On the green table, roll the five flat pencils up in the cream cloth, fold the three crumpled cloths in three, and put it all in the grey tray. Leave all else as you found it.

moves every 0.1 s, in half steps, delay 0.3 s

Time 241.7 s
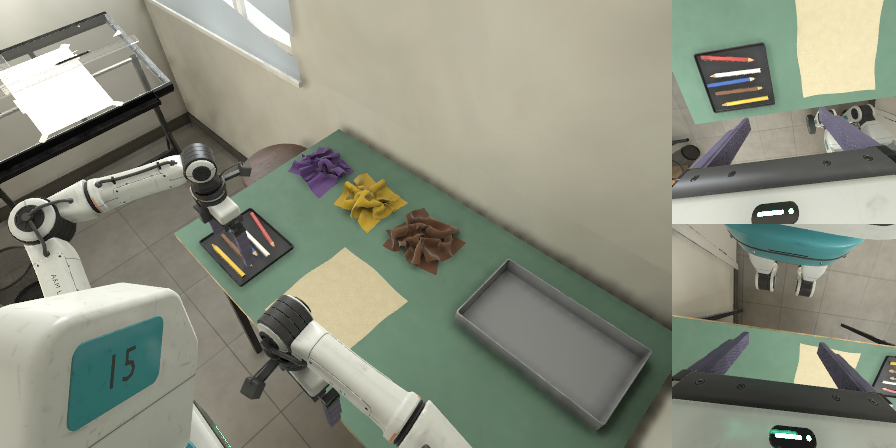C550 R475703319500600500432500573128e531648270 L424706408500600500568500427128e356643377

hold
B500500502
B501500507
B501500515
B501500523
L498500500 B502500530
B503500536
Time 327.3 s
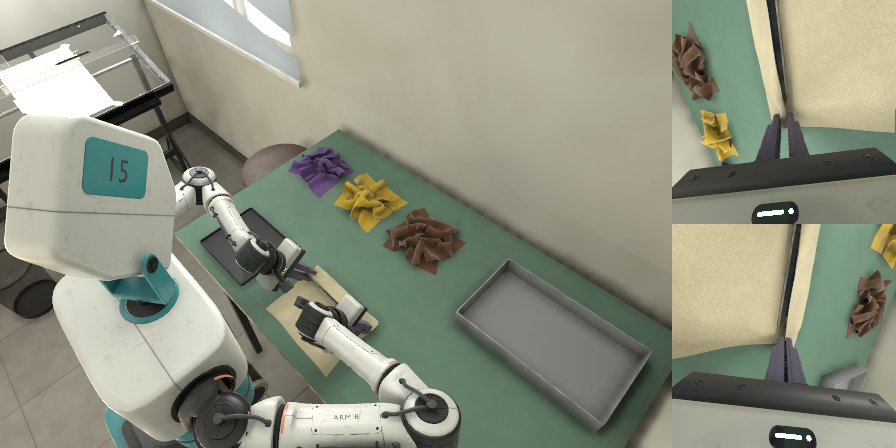C550 R503753376539585536563447557002e525678297 L466753418538585536437553443012e396698454

R500500500
hold
hold
R500500500500500500511 L500500500500500498510
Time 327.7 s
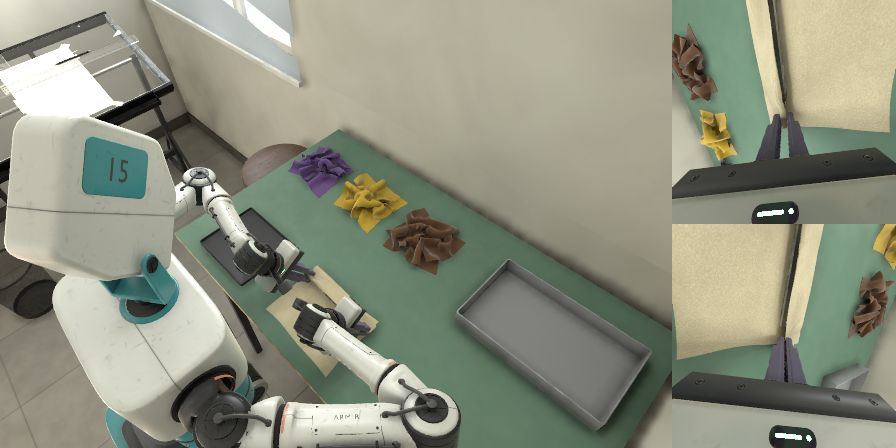C550 R502754375538585536563447557002e525679297 L465754417538585536437553443012e396698454

hold
R500498500 L500500500500500500500
hold
hold
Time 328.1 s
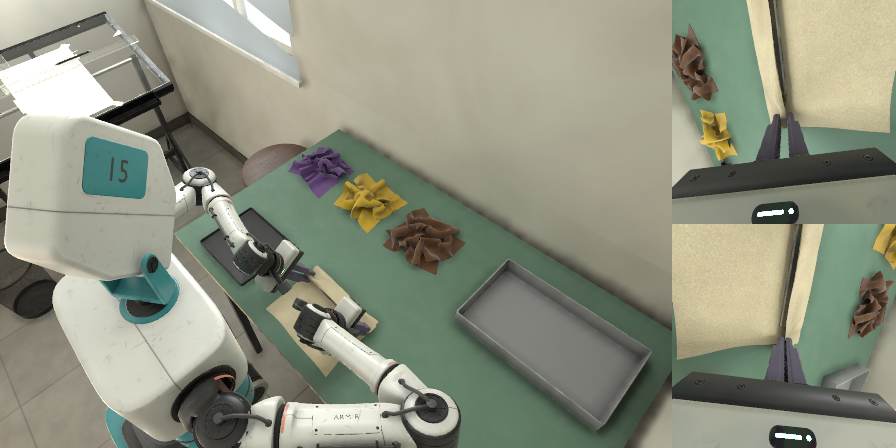C550 R502754375538585536563447557004e525679297 L465754417539585536437553443012e396698454

L500500500500500500494
hold
hold
hold
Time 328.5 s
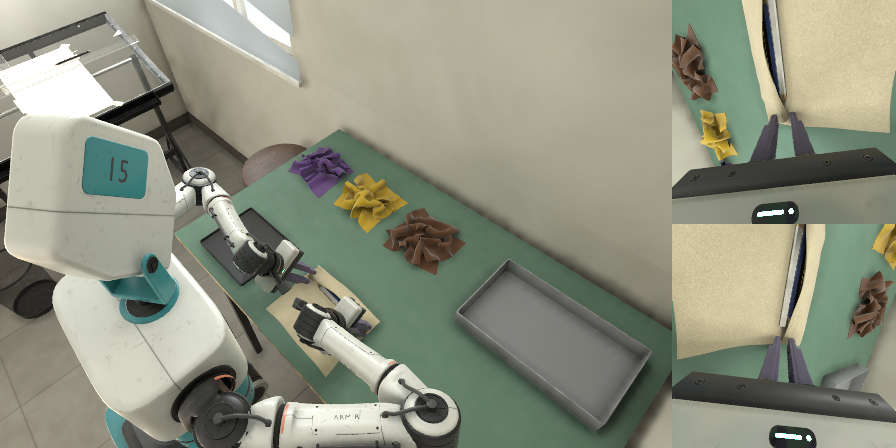C550 R502754375538585536563447557013e525679297 L465754417539585536437553443022e396698454

L500500500500500500496
R500500500500500500513 L500500500500500500512
L500498500
R502498500
L500498502
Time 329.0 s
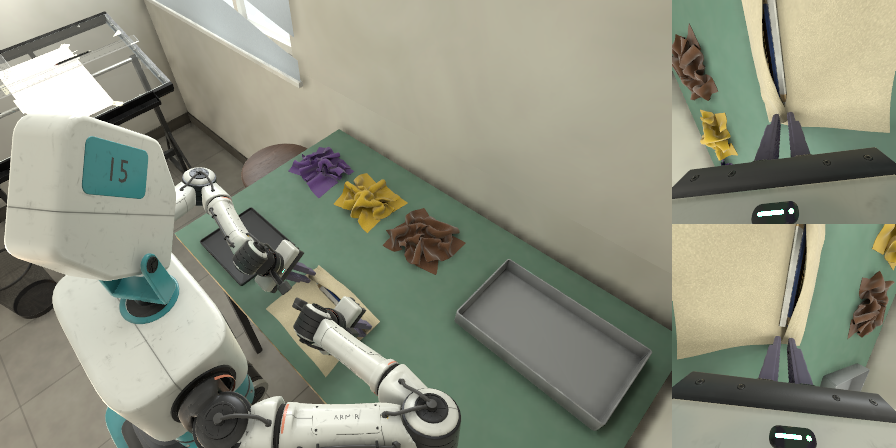C550 R502754375538585536563447557013e525679297 L465754417539585536437553443014e396698454

R500498500 L500498502
L500498500
R498498500
R498496500 L500496498
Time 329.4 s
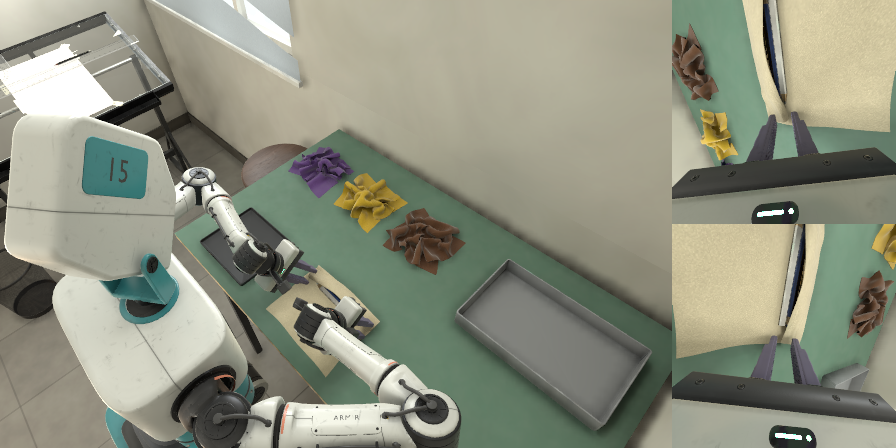C550 R502754375538585536563447557026e525678296 L465753417539585536437553443028e396698454

R498492498498500502500 L498492496498500502500
R495488495497500504500 L495488495497500504500
R493484493495500505503 L493484493495500507500
R491482491493500507500 L491482493493500507500
R489482491493500507504 L489482491493500507503
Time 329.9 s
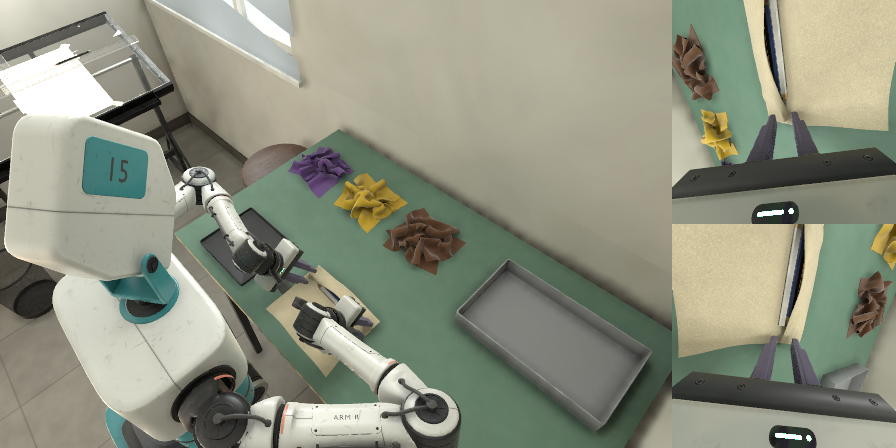C550 R502753375538585536563447557026e525678296 L465753417539585536437553443028e396697454

R491482491493500507500 L489482491493500507500
R491482491493500509500e498478496 L489484489493500509500
R491484491491500509500 L489484491493500509500e506478501
R489484489489500509504 L489484489491500511503e504474503
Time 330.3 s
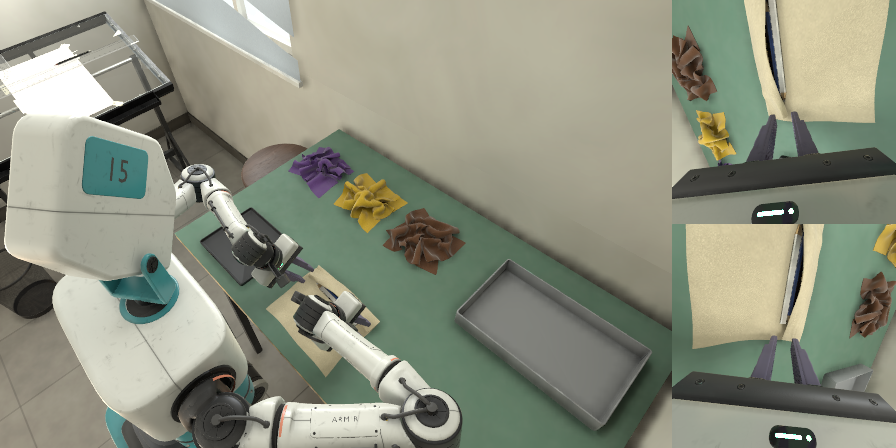C550 R500749373534589532566454559030e525675296 L463748415534589531434546441028e396695455

R486484488489500511500 L486484488487498512500e502478502
R484484488488500514503 L486482486488498514503e501474506
R486482488486500516500 L484482484486500516500e504476502
R486482488486500516503 L484482482486500516503e500484504
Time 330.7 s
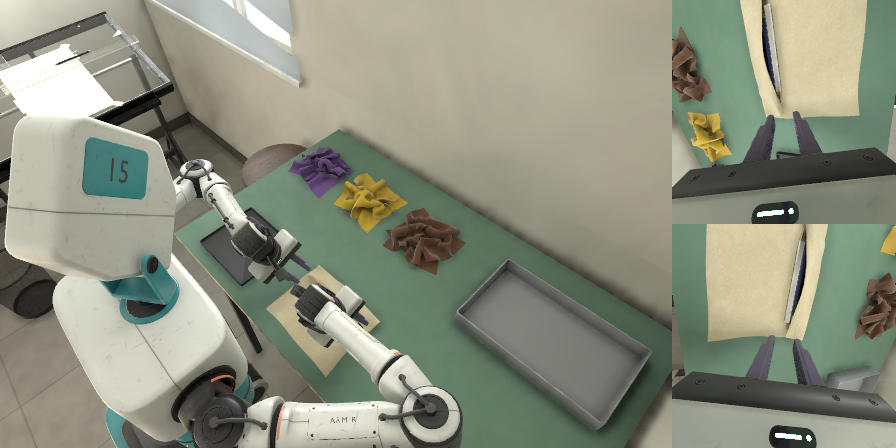C550 R498745371528593526568462562034e525670295 L460745413528593526431538438034e397691455

R484484486486498516500 L482482484486498516500e502478502
R484482486486498516500 L482484484486498516500e498472504
R486484486486500514500 L484486486486500514500e500480500
R487486490485500512504 L486486488488500514504
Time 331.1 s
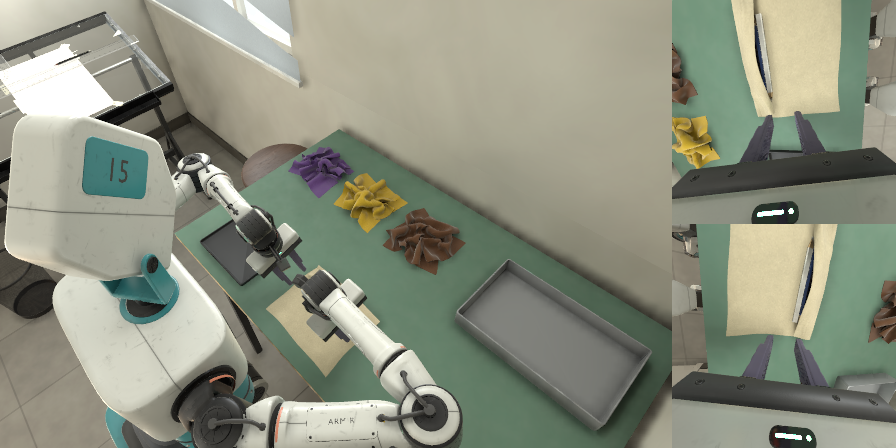C550 R494741368517597516572477565040e525668295 L457741409517597516428523434040e398686456

R489490489487498512500 L487488490489500511500
R491492491491498511500 L489490489491500509500
R493494495495500507500 L493494493493498507500
R496496497497500504500 L498496496497498504500
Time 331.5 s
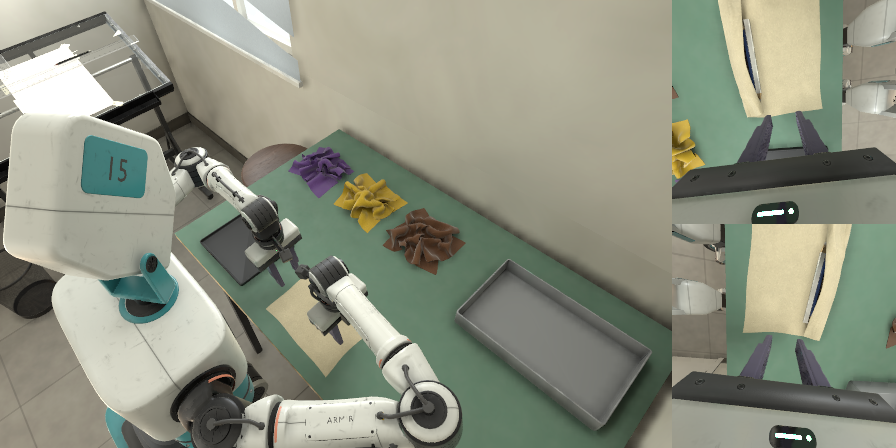C550 R491737365506600505573492568044e524666296 L453737406506600506427508432044e398682456

L498498498498500502500
hold
R500500500
hold
